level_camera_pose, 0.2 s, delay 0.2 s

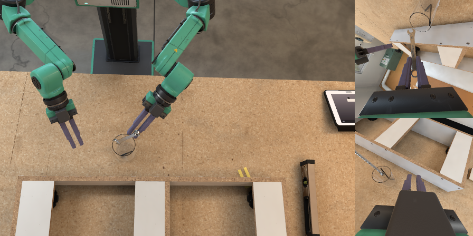R -225 1077 259, 30 69 -65, -91 0 -42, 13. L -46 1034 286, -58 56 -59, 81 43 -40, 12. Camera 1281, 8 95 31, 100 -9 0
R444769315530569435409500458013 L488759321442556441581543460012

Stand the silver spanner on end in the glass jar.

R444769315530570435409500458013 L490767322442556441581543460000
